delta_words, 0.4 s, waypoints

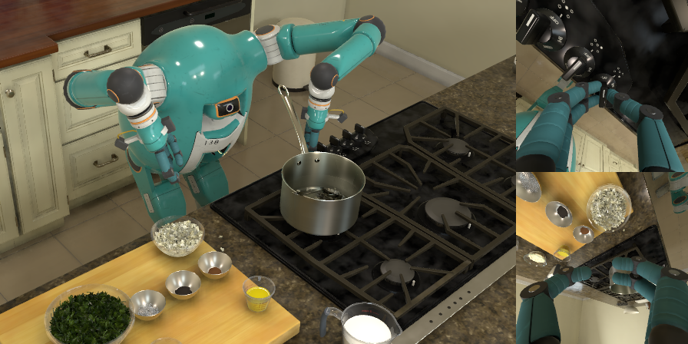R -121 922 1287, 42 91 5, -12 0 99, 26, tips 0 -22 129, 12 21 130, -12 21 131. L 212 1132 1717, -6 100 -1, -4 -2 -100, 5, tips 0 13 144, 12 -8 146, -12 -9 147. Camera 2108, 3 58 82, 100 -6 0

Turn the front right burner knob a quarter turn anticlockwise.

R near 1 open 1t500500501i500500500m500499500 L near 2 tipaway 2 ccw 39 tipleft 1 close 5t500481491i500516492m500519490
